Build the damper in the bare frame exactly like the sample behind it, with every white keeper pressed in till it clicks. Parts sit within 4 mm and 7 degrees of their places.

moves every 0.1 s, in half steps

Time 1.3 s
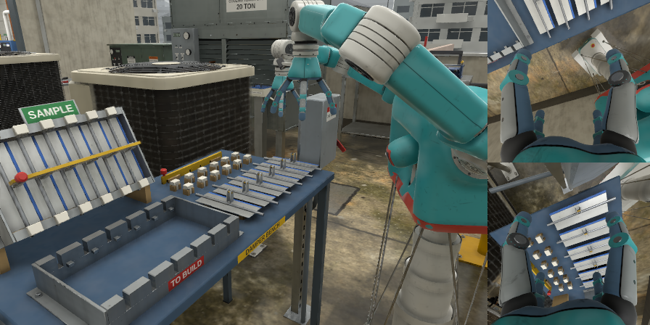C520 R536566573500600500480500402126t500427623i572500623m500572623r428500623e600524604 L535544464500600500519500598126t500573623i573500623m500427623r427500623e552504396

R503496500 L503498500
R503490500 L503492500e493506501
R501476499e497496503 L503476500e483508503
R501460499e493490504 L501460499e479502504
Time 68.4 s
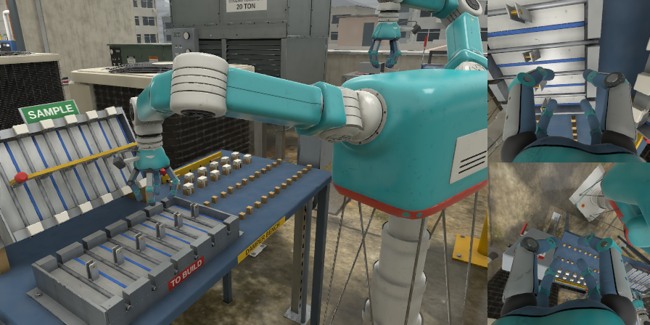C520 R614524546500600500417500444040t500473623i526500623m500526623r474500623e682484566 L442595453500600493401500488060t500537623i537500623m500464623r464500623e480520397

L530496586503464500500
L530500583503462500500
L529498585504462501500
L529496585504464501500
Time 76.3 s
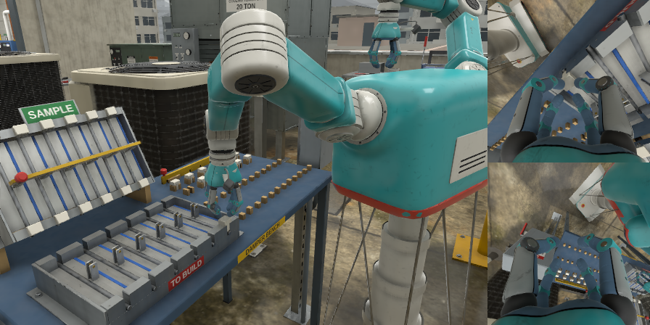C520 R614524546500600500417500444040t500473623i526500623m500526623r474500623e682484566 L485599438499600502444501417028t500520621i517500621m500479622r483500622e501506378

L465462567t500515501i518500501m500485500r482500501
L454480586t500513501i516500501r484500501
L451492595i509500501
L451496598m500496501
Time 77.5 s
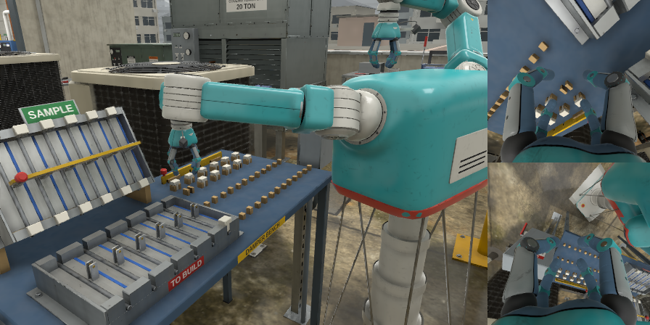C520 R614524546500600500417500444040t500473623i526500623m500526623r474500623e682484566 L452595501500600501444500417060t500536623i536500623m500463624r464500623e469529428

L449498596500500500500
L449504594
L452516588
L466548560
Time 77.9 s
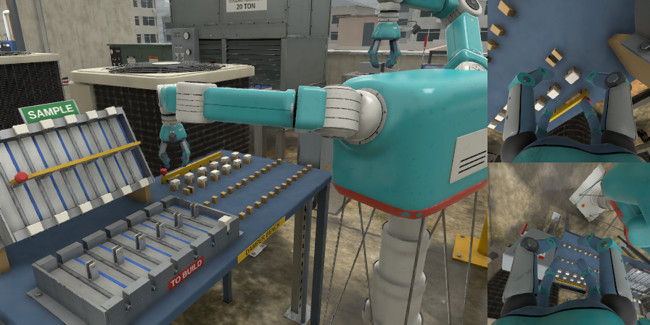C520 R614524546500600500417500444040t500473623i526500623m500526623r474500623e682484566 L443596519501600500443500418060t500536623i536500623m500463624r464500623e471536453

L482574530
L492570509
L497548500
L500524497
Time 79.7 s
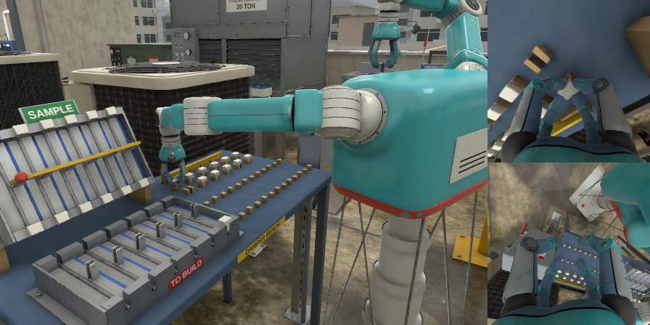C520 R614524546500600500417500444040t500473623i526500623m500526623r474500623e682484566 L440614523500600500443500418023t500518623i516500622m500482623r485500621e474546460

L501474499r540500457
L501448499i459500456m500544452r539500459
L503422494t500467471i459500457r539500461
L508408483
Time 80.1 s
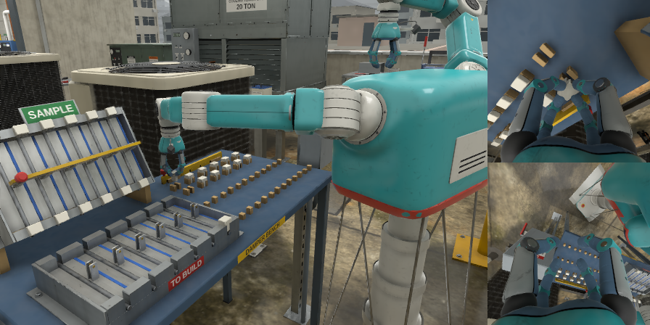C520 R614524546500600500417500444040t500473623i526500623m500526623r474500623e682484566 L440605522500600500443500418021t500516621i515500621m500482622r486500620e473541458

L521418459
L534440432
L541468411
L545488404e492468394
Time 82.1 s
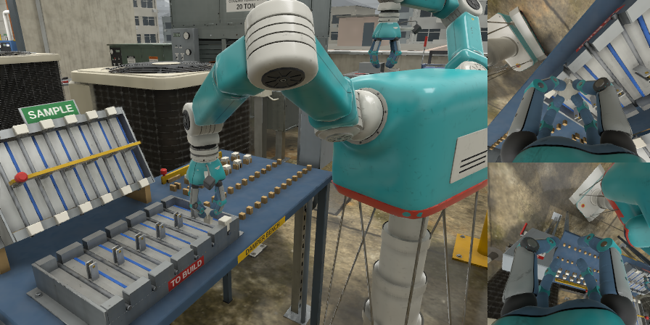C520 R614524546500600500417500444040t500473623i526500623m500526623r474500623e682484566 L477594426500600500443500418021t500516621i515500621m500482622r486500620e510504373

L501520493
L499506499
hold
hold
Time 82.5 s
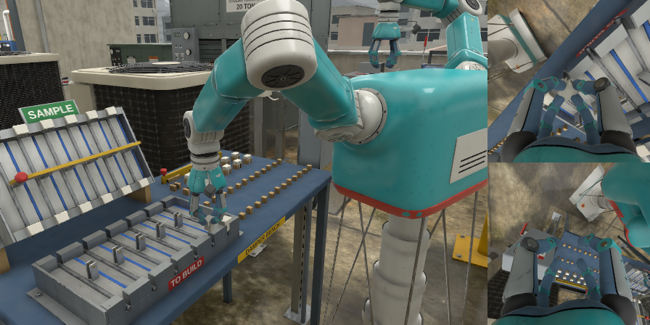C520 R614524546500600500417500444040t500473623i526500623m500526623r474500623e682484566 L477597425500600500443500418021t500516621i514500621m500482622r486500620e509504374

L500506500497500500500
L499516501496498499500
L499520501
L500520500
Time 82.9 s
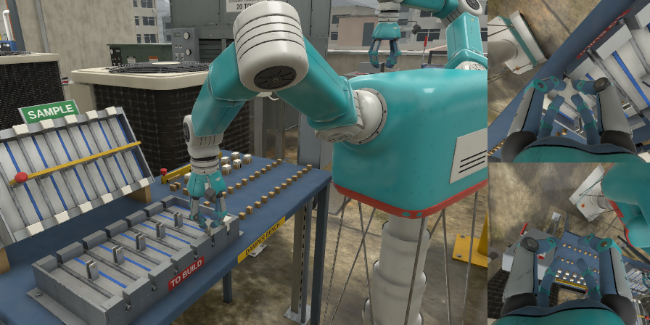C520 R614524546500600500417500444040t500473623i526500623m500526623r474500623e682484566 L477600425501600498443499418021t500516621i514500621m500482622r486500620e506504375

L501520499i459500459m500544450r538500463
L501524499
L500526500
L500524500
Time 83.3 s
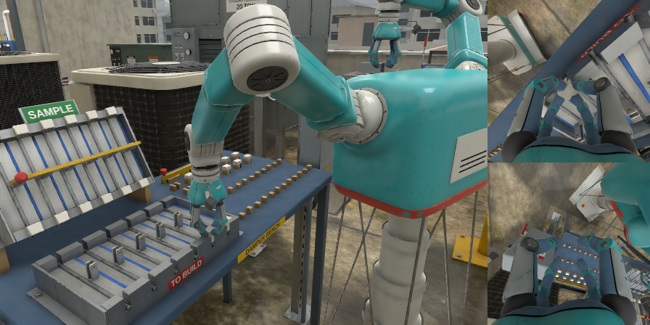C520 R614524546499600500417500444040t500473623i526500623m500526623r474500623e682484566 L477605425500600498444499417020t500516621i514500620m500483621r486500619e504505377

L500524500t500467472i459500455m500544454r539500459
L501520499
L501506499
L501494499
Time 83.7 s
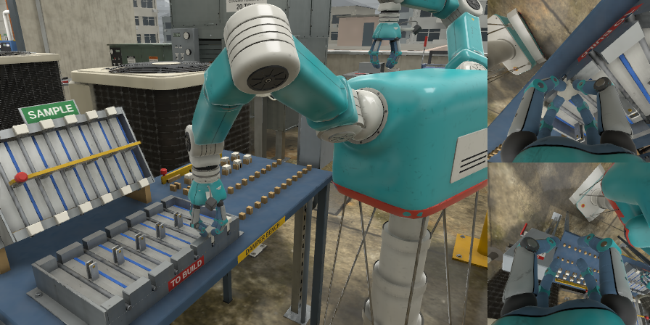C520 R614524546500600500417500444040t500473623i526500623m500526623r474500623e682484566 L477605425500600498444499417020t500517621i514500620m500483621r486500619e504505377

L501494499
hold
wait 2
Lt500473481i465500470m500538469r533500472
L500498500t500490495i485500492m500516492r514500493
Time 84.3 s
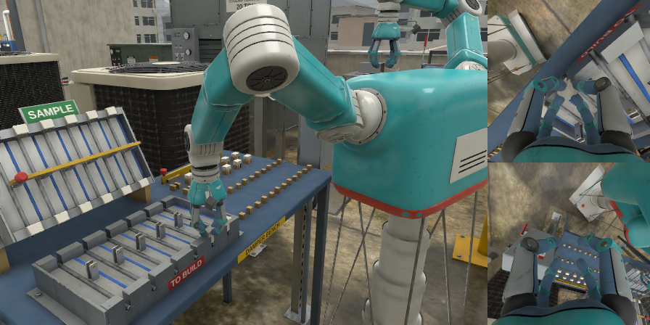C520 R614524546500600500417500444040t500473623i526500623m500526623r474500623e682484566 L477605425501600498444499417021t500517621i514500620m500483621r486500619e504505377

Lt500501500i500500501m500500501r500500501
L501492499t500502500i501500500m500499500r499500500
L500474500t500502500i502500500m500498500r498500500e516500490
L499456507t500503499i503500499m500497499r497500499e520500486
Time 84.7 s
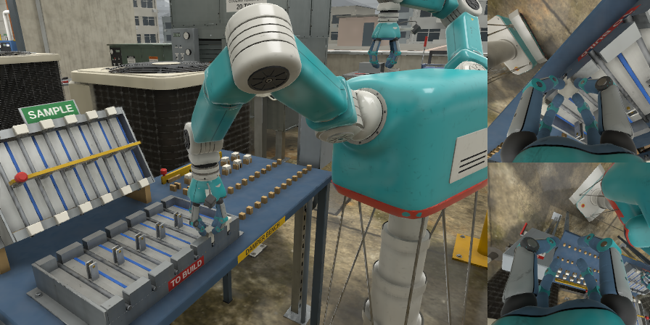C520 R614524546500600500417500444040t500473623i526500623m500526623r474500623e682484566 L477602425501600498444499417026t500520621i517500621m500480622r484500621e505505376

L497452537t500513501i515500501m500487500r485500501
L492460571t500515502i518500502m500484501r482500503
L486478593t500512502i515500502r484500502
L486492602t500506501i509500501
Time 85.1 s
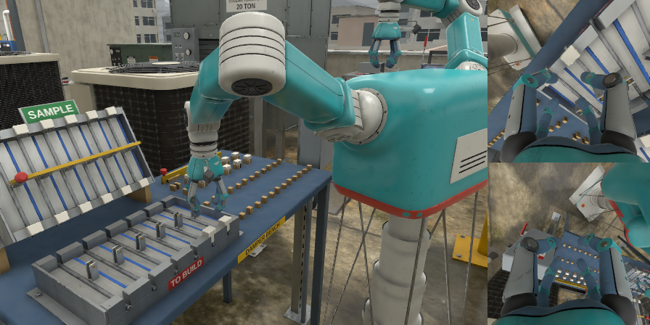C520 R614524546500600500417500444040t500473623i526500623m500526623r474500623e682484566 L475595439501600498444499417053t500534623i532500623m500467623r468500623e498508380

L486498602t500503500
L486498602m500498500
L486496605r499500500
L486496605i501500500r499500501
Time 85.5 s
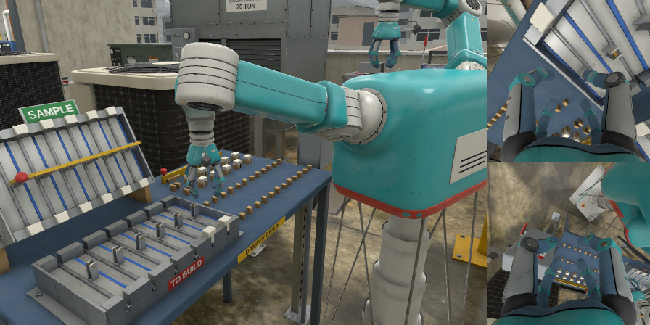C520 R614524546500600500417500444040t500473623i526500623m500526623r474500623e682484566 L472594462501600498444499417059t500536623i536500623m500464623r464500623e482517395

L486498605501502501500
L486498605e458530591
L488498603503500500500e466526593
L488496603
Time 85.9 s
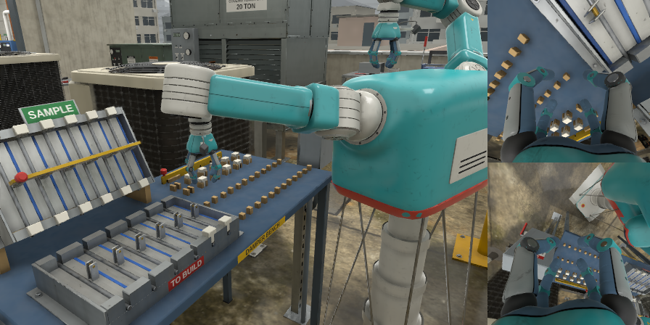C520 R614524546500600500417500444040t500473623i526500623m500526623r474500623e682484566 L469594485501600499443499418060t500537623i536500623m500463623r463500623e472525415

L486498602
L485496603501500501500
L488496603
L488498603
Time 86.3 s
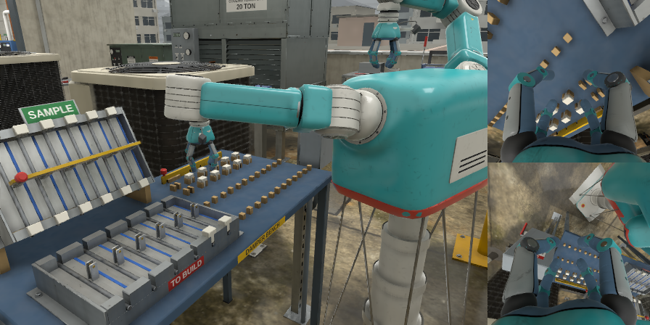C520 R614524546500600500417500444040t500473623i526500623m500526623r474500623e682484566 L466594505501600499443500418060t500537623i536500623m500463623r463500623e469531437

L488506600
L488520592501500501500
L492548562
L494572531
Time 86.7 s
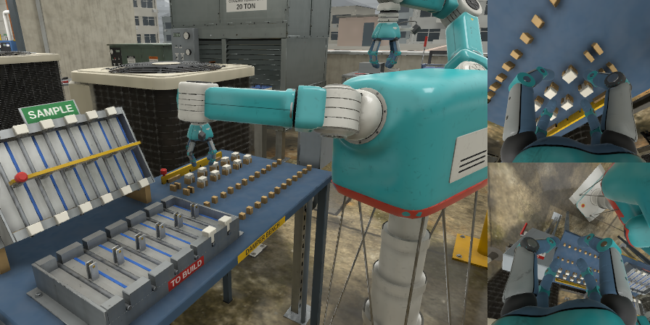C520 R614524547500600500417500444040t500473623i526500623m500526623r474500623e682484566 L463600527500600499443499418060t500537623i536500623m500463623r463500623e472537456

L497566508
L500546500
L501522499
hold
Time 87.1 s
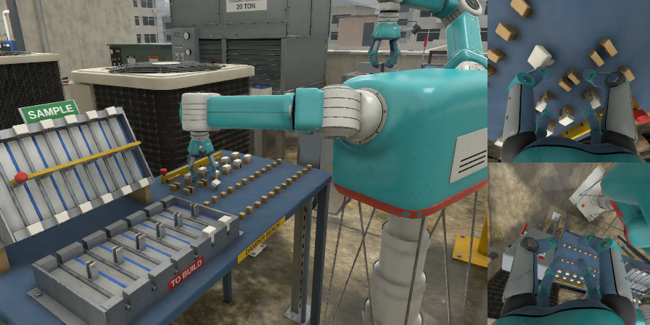C520 R614524546500600500417500444040t500473623i526500623m500526623r474500623e682484566 L463611529500600499443499418060t500537623i536500623m500463623r463500623e473543459

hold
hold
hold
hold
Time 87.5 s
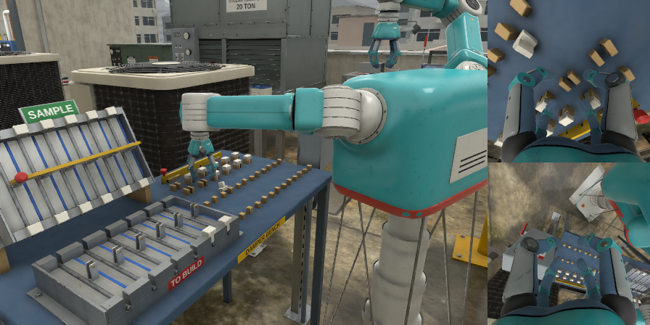C520 R614524546500600500417500444040t500473623i526500623m500526623r474500623e682484566 L463612529500600500443500418060t500537623i536500623m500463623r463500623e473543459

hold
hold
L500486497500502497500t500498500i497500500m500502500r503500500
L503472497496504493500t500490500i489500500m500511500r512500500
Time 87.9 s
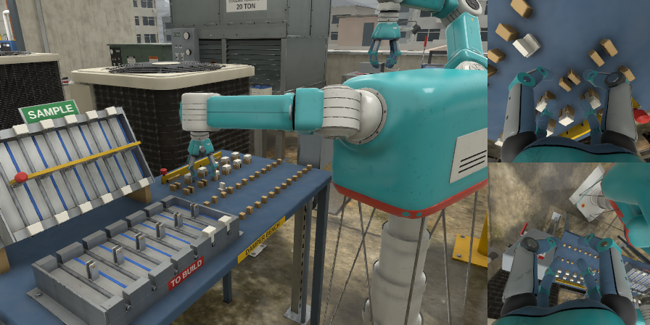C520 R614524546500600500417500444040t500473623i526500623m500526623r474500623e682484566 L463611529501600499443500418059t500536623i536500623m500464623r464500623e473542459

L510464493490506487500t500488500i488500500m500512500r513500500
L524464487486508480500t500488500i488500500m500512500r512500500
L537476477482510476500t500495500i495500500m500505500r506500499
L548488469480512475500t500496500i495500500m500505500r504500499
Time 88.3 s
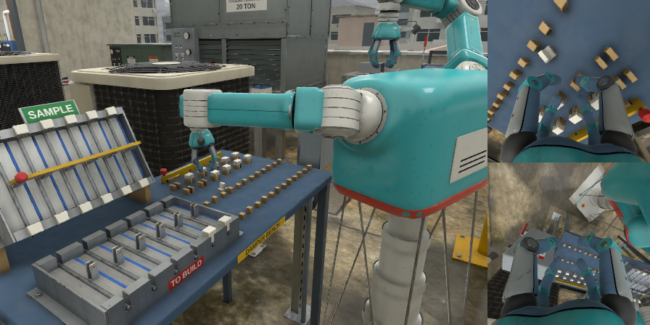C520 R614524546500600500417500444040t500473623i526500623m500526623r474500623e682484566 L468604526514598489438500421034t500523623i524500623m500476623r477500624e474541461

L551498466480512477500t500496499i493500498m500506498r508500497
L549506467480512477500t500486493i479500489m500521490r522500489
L539516474480510477500t500495498i492500497m500507497r507500497
L527524482480510480500t500503502i505500503m500496503r494500503
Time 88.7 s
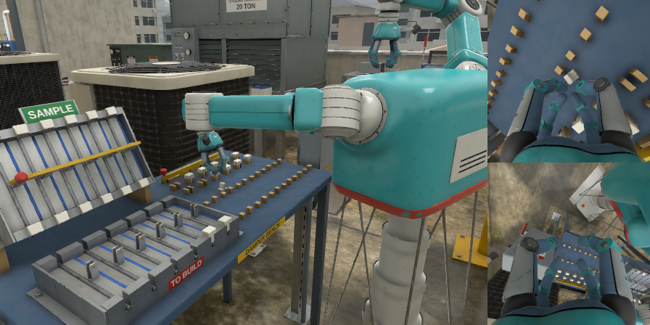C520 R614524546500600500417500444040t500473623i526500623m500526623r474500623e682484566 L478606519529592473432500427011t500513619i510500617m500489618r491500617e475544463

L514524491486508486500
L507518496491504492500
L503508497496502496500t500502501i504500501m500497501
hold
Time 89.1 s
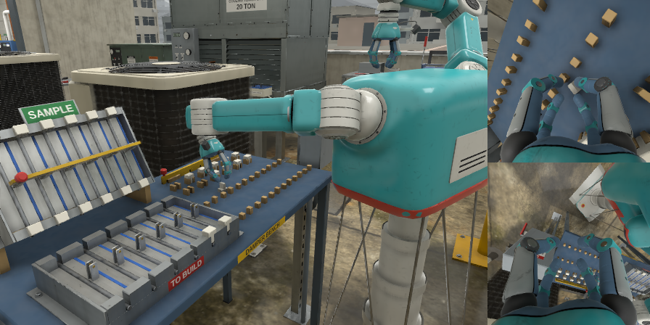C520 R614524546500600500417500444040t500473623i526500623m500526623r474500623e682484566 L480610517535587464429500430027t500520623i520500623m500480623r480500623e477548467

hold
L500498500t500501500i504500500m500499500r495500500
hold
hold
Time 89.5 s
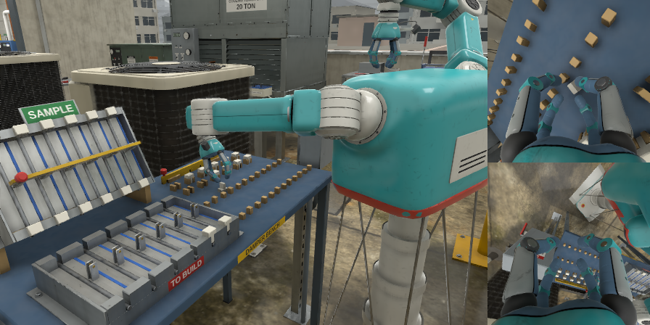C520 R614524546500600500417500444040t500473623i526500623m500526623r474500623e682484566 L480610517535587464429500430029t500521623i524500623m500479623r476500623e477548468

hold
hold
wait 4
L500508500497500503500
L500520500496500504500
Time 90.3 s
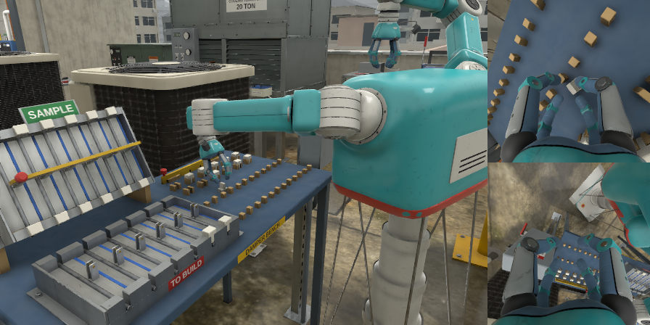C520 R614524546500600500417500444040t500473623i526500623m500526623r474500623e682484566 L480612518534587463429498430030t500522623i524500623m500479623r475500623e478548468

L501526501
L501522499
L501512499
hold
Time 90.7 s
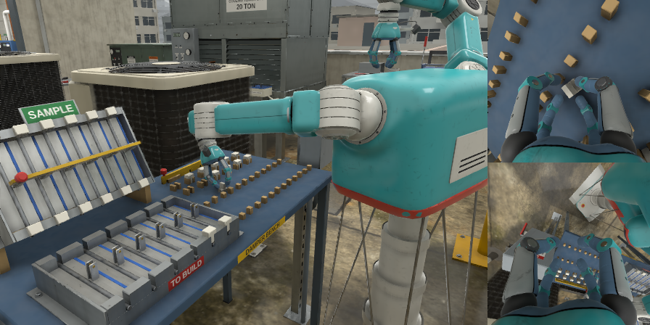C520 R614524546500600500417500444040t500473623i526500623m500526623r474500623e682484566 L480616518533586463429497430030t500522623i524500623m500479623r475500623e479551470

hold
hold
Lt500495501m500504500
Lm500506499
Lt500495501
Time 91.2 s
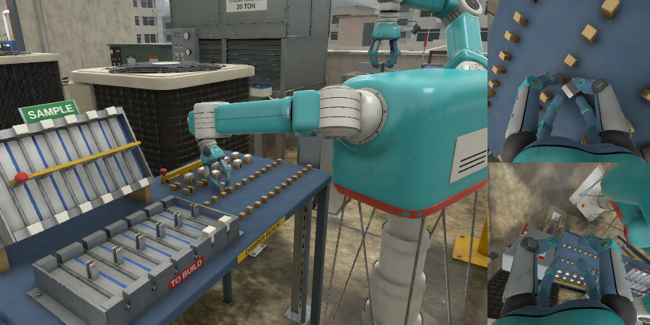C520 R614524546500600500417500444040t500473623i526500623m500526623r474500623e682484566 L480616518533587463429497430022t500517624i524500623m500482623r475500623e479551470

Lt500493500m500506498
Lt500493499m500506498
Lm500506498
Lm500506498
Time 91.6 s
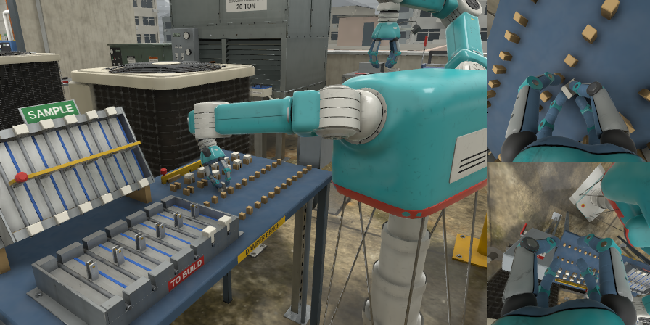C520 R614524546500600500417500444040t500473623i526500623m500526623r474500623e682484566 L480616518533587463429497430009t500511624i524500623m500488621r475500623e479551470

Lm500506498
hold
Lt500498499m500506498
Lt500497498
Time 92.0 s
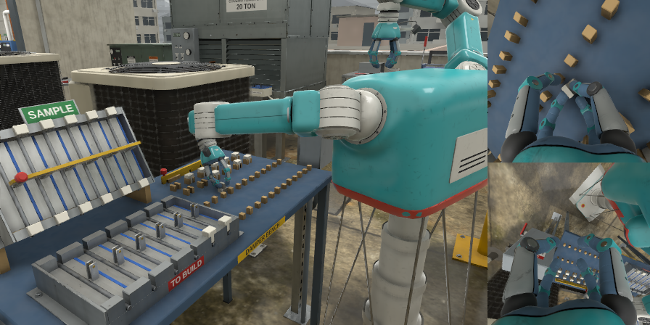C520 R614524546500600500417500444040t500473623i526500623m500526623r474500623e682484566 L480616518533587463429497430007t500511624i524500623m500491621r475500623e479551470

Lt500496498
L500496497
L501490499t500495498
L501480499
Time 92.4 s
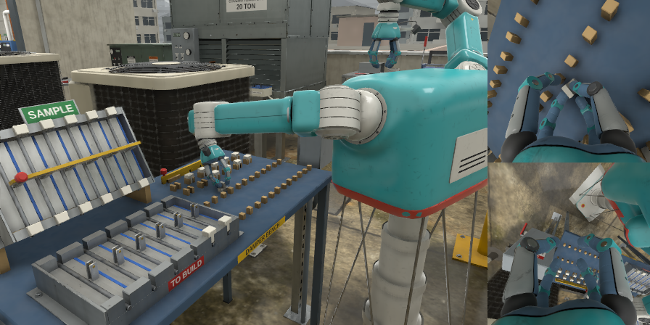C520 R614524546500600500417500444040t500473623i526500623m500526623r474500623e682484566 L480615518533587463429497430006t500511623i524500623m500491621r475500623e479550469

L500464500
L500456500
L501468499
hold
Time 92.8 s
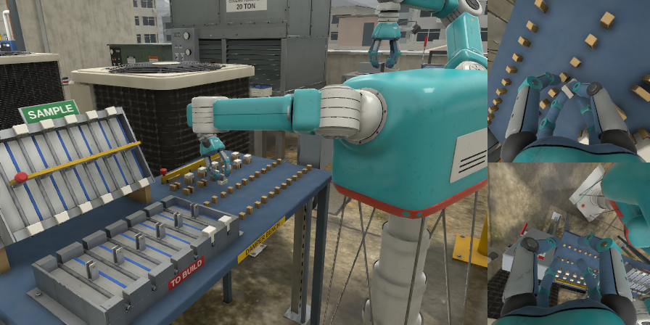C520 R614524546500600500417500444040t500473623i526500623m500526623r474500623e682484566 L480609518533587463429497430006t500511624i524500623m500491621r475500623e478547468

hold
hold
hold
Le500512497
Le501524496
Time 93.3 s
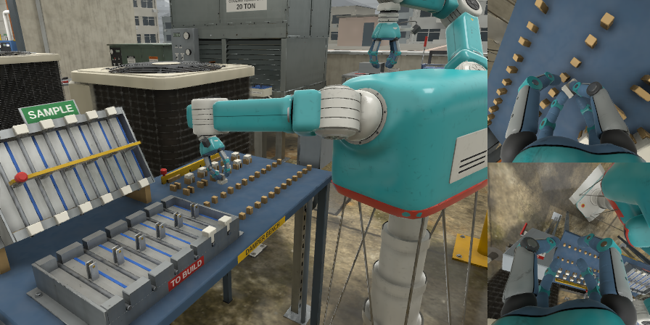C520 R614524546500600500417500444040t500473623i526500623m500526623r474500623e682484566 L480609518533587463429497430006t500511624i524500623m500491621r475500623e478547468

Le503532494
Le503528497
L503494497504500504500e497522486
L506486497511500514500e487508468
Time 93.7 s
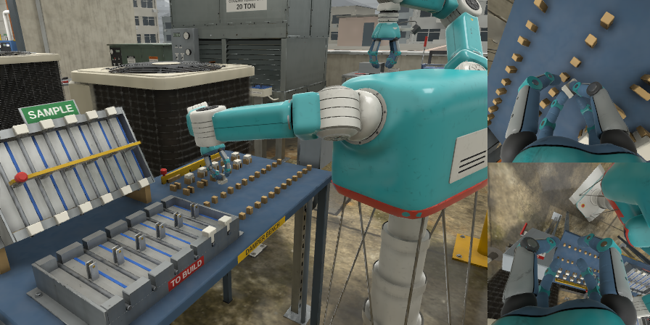C520 R614524546500600500417500444040t500473623i526500623m500526623r474500623e682484566 L480608518531588465429497430006t500511624i524500623m500491621r475500623e478553466

L511482491517498520500
L520484486520498523500
L528490480521498524500
L535494479521498524500
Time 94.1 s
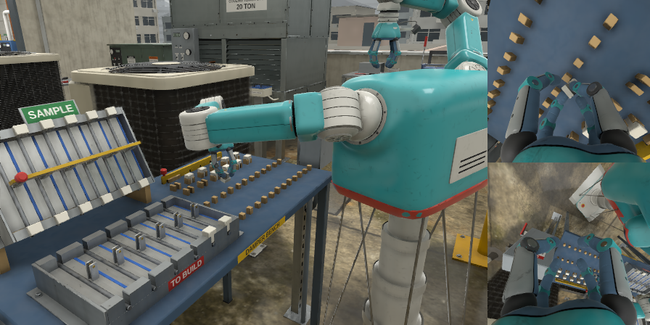C520 R614524546500600500417500444040t500473623i526500623m500526623r474500623e682484566 L484606515515597479430495428006t500511624i524500623m500491621r475500623e473552455

L540496477521498524500
L542498474523498525500
L544498473523498525500
L545498474523498525500
